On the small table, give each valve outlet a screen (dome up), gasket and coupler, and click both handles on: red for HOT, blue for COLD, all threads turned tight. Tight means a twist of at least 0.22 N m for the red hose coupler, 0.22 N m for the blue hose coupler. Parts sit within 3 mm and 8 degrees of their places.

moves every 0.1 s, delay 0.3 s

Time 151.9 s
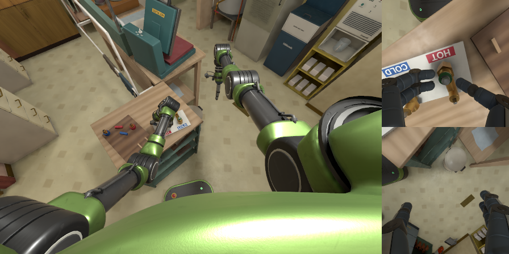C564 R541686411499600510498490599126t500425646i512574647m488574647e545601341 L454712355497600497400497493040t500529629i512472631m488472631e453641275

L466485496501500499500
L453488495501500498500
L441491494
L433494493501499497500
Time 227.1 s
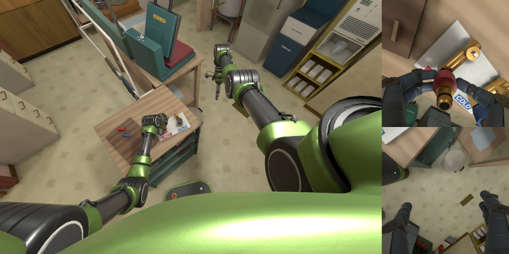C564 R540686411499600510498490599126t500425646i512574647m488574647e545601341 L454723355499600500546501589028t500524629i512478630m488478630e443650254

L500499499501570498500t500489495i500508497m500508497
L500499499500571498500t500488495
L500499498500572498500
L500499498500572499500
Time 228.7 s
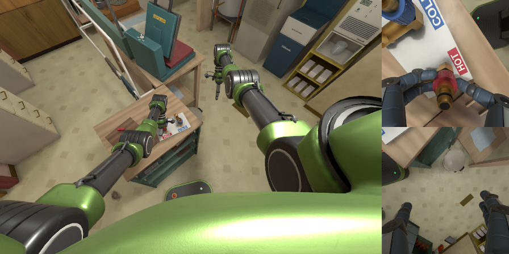C564 R540686411499600510498490599126t500425646i512574647m488574647e545601341 L454723354501600500468501405028t500523629i512479630m488478630e450629293

L499498499500572502500
L499498499500572502500
L499499499501572502500
L500499499501572502500
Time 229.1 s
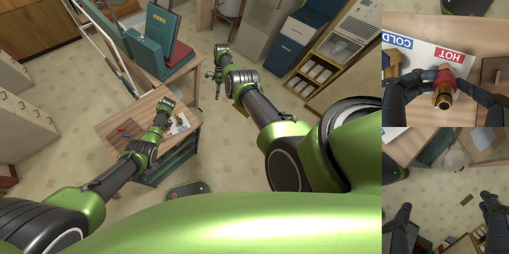C564 R541686411499600510498490599126t500425646i512574647m488574647e545601341 L454723355502600500411502455028t500523629i512479631m488478630e453637283

L500499499502572501500
L500499499502572501500
L500499499502572501500
L500498499502571501500
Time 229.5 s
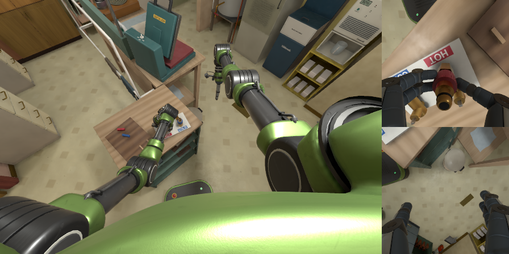C564 R541686411499600510498490599126t500425646i512574647m488574647e545601341 L454723355501600498405502531028t500523629i512479631m488479630e451645268

L500498499502569501500
L500498499503561500500
L500498499503550500500
L500498499503533500500
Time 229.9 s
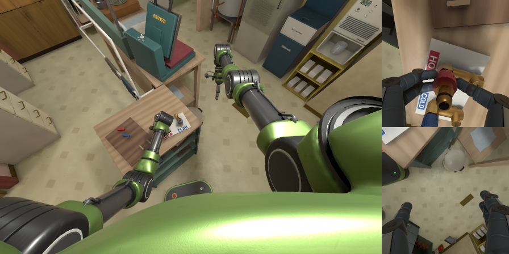C564 R541686411499600510498490599126t500425646i512574647m488574647e545601341 L454723354500600497454502589028t500524629i512479631m488479630e447649256

L500498499502518500500
hold
hold
hold
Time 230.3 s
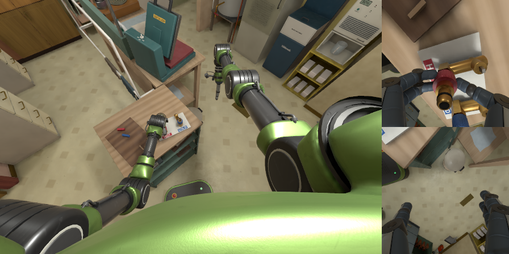C564 R541686411499600510498490599126t500425646i512574647m488574647e545601341 L454723355499600499496501600028t500524629i512479631m488479630e445650253

hold
L500499499501499500500t500491496i500507497m500506498
L500499499501498500500t500496498i500503499m500502499
L500499499501497500500t500501500i500499500m500499500
L500499499501496500500t500502500i500498500m500498500
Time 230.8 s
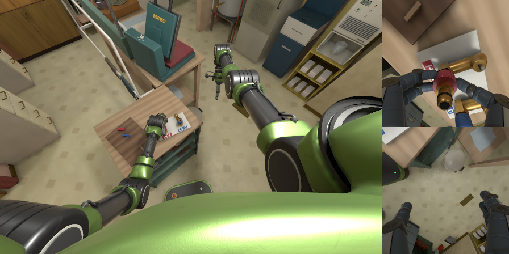C564 R540686411499600510498490599126t500425646i512574647m488574647e545601341 L454723355500600499498501600028t500524629i512479631m488479630e445650253

L500499499501495500500t500503500i500497500m500497500
L500499499500495500500t500503500i500497500m500497500
L499498499500492500500
L499498499500487499500t500501500i500497500m500498500
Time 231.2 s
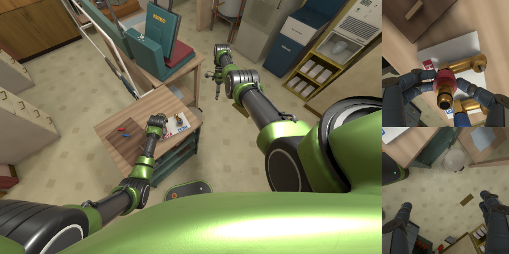C564 R540686411499600510498490599126t500425646i512574647m488574647e545601341 L454723355500600500494500600033t500526629i512477631m488477631e445650253

L499498498500477499500i500498500
L500498498500466499500m500499500
L500498498500452500500
L500498499500441500500
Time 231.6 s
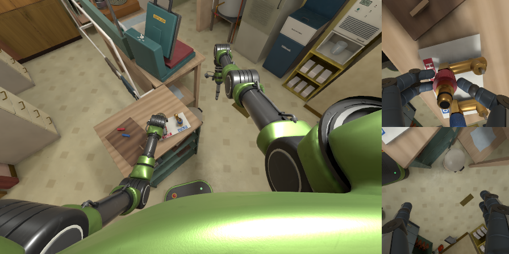C564 R540686411499600510498490599126t500425646i512574647m488574647e545601341 L454723355500600500481500598037t500528629i512473631m488474631e445650253

L500498500501433501500
L499499501501430501500
L499498501501429501500
L499498500500429501500
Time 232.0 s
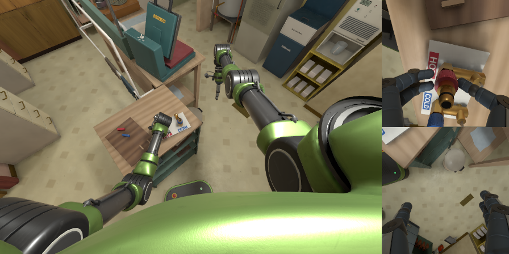C564 R540686411499600510498490599126t500425646i512574647m488574647e545601341 L454723354501600499431502572038t500528629i512473631m488474631e448648259

L499498499500429501500
L499498499500429501500
L498498498499429501500
L498498498499429501500
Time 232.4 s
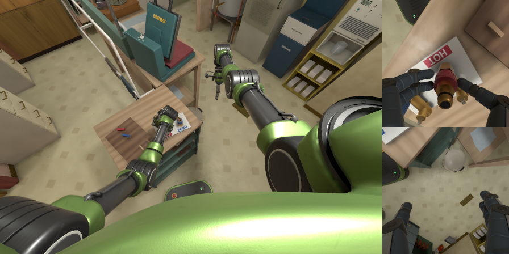C564 R540686411499600510498490599126t500425646i512574647m488574647e545601341 L454723355501600501400501503038t500528629i512473631m488474631e452643272

L498498498499429501500
L499498498499429500500
L499498498499429500500
L499498497499429500500
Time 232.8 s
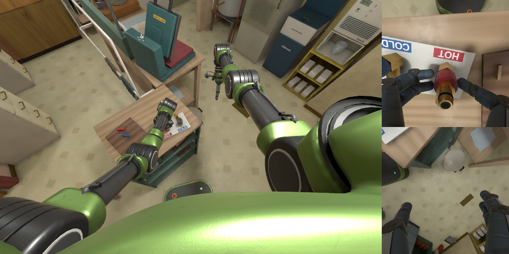C564 R540686411499600510498490599126t500425646i512574647m488574647e545601341 L454723355500600501427501432038t500528629i512473631m488474631e452634287

L498497497499428500500
L498497497499428500500
L499498498499429499500
L499498498500429499500
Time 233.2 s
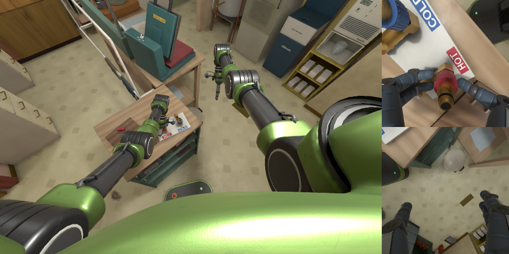C564 R540686411499600510498490599126t500425646i512574647m488574647e545601340 L454723355499600501496501400038t500528629i512473631m488474631e448629293

L500499497500429499500
L500498497500429499500
L500499497500429499500
L500498497500429499500
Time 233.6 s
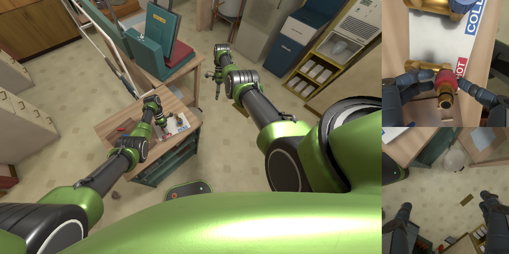C564 R541686411499600510498490599126t500425646i512574647m488574647e545601341 L454723355499600500568501426038t500528629i512473631m488474631e442635286

L500499498500429499500
L500499498500429499500
L500499498501429499500
L501499498501429499500
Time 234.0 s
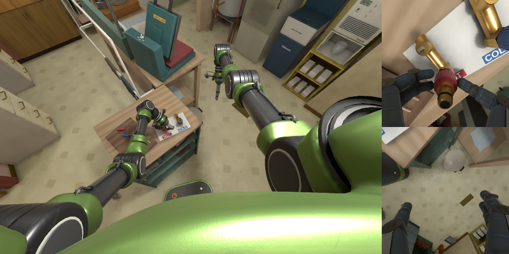C564 R541686411499600510498490599126t500425646i512574647m488574647e545601341 L454723355499600499600501495038t500528629i512473631m488474631e440643272

L501499498501430499500
L501498499502432499500
L501498500502440500500
L501498501502450500500
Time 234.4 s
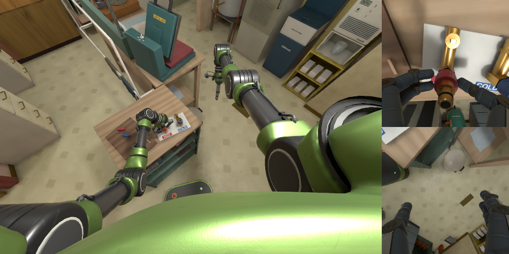C564 R540686411499600510498490599126t500425646i512574647m488574647e545601341 L453723354499600498575502567038t500528629i512473631m488474631e442649259

L501498501502467500500
L501499500
hold
L500500498500497500500
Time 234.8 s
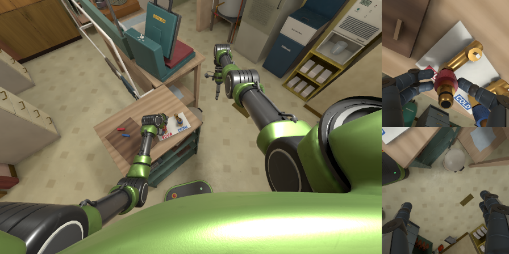C564 R540686411499600510498490599126t500425646i512574647m488574647e545601341 L454723355500600499526501597038t500528629i512473631m488474631e443650253

hold
hold
hold
L500499499500502500500t500497500i500504500m500504500
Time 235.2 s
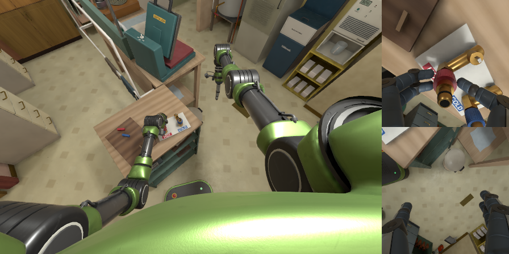C564 R540686411499600510498490599126t500425646i512574647m488574647e545601341 L454723355500600500519500598038t500528629i512473631m488474631e444650252

L500499499500503500500t500495500i500506500m500505500
L499499499500504500500t500495500m500505500
L499500499500504500500t500495500i500506500m500505500
L499500499500505499500t500501500i500506500m500505500
L500500499500506499500t500496498i500503498m500503499
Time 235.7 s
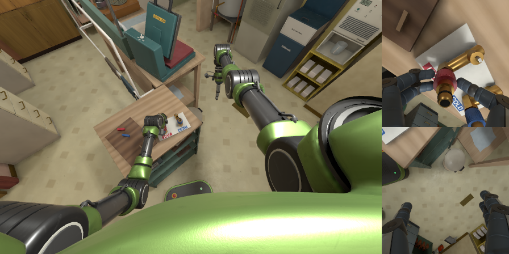C564 R540686411499600510498490599126t500425646i512574647m488574647e545601341 L454723355500600500521500598032t500525629i512477631m488477631e444650253

L500500499500509500500t500492495i500506496m500505497
L500500500500514500500t500487493i500507495m500507496
L500499500500523500500t500488494
L500499499500534500500i500508497m500508497
